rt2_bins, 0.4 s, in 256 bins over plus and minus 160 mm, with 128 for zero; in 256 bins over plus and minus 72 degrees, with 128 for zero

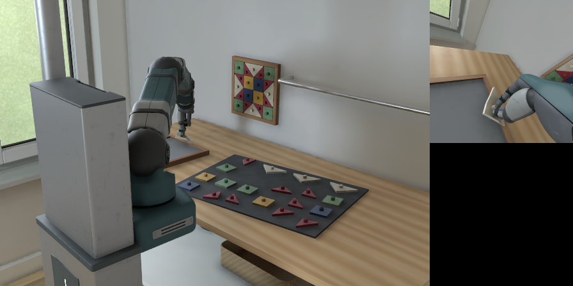R 589 556 66, -11 5 -99, 81 58 -6, 0, tips 15 38 124, 16 57 125, 6 44 68. Base. Camera -555 -965 710, 61 71 -34, 76 -65 0

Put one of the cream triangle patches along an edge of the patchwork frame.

0 126 128 120 128 128 127 255 128 128 128 128 128 128 128 128 128 128 128 128
